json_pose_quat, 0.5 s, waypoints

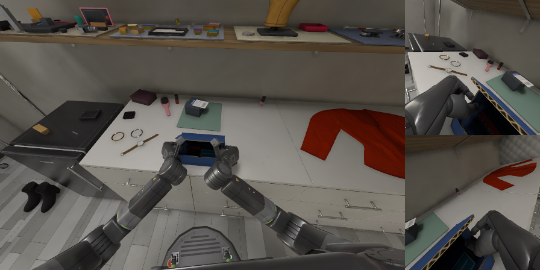R 462 -134 891, 78 19 -60, 24 -97 0, 0, tips 18 37 125, 16 57 127, 7 45 62, -10 43 56, -22 42 51. L 499 69 888, 67 -44 -60, -55 -84 0, 0, tips 16 -40 125, 16 -55 126, 7 -45 62, -10 -43 56, -22 -42 51. Base. Head -5 46. Camera 82 -6 1406, 67 -6 -74, -8 -100 0
{"right": {"position": [0.462, -0.134, 0.891], "rotation": [0.055, -0.888, -0.107, -0.444], "gripper": 0.000, "thumb": [0.018, 0.037, 0.125], "index": [0.016, 0.057, 0.127], "middle": [0.007, 0.045, 0.062], "ring": [-0.010, 0.043, 0.056], "little": [-0.022, 0.042, 0.051]}, "left": {"position": [0.499, 0.069, 0.888], "rotation": [0.128, 0.857, -0.257, 0.428], "gripper": 0.000, "thumb": [0.016, -0.040, 0.125], "index": [0.016, -0.055, 0.126], "middle": [0.007, -0.045, 0.062], "ring": [-0.010, -0.043, 0.056], "little": [-0.022, -0.042, 0.051]}, "base": [0.000, 0.000, 0.000], "head": [-0.080, 0.803]}

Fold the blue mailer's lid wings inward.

{"right": {"position": [0.425, -0.137, 0.906], "rotation": [0.062, -0.891, -0.115, -0.435], "gripper": 0.009, "thumb": [0.016, 0.030, 0.125], "index": [0.015, 0.065, 0.125], "middle": [0.007, 0.043, 0.072], "ring": [-0.010, 0.040, 0.061], "little": [-0.021, 0.039, 0.058]}, "left": {"position": [0.499, 0.068, 0.886], "rotation": [0.130, 0.857, -0.260, 0.426], "thumb": [0.013, -0.045, 0.123], "index": [0.017, -0.048, 0.124], "middle": [0.007, -0.044, 0.066], "ring": [-0.010, -0.041, 0.059], "little": [-0.021, -0.041, 0.053]}}
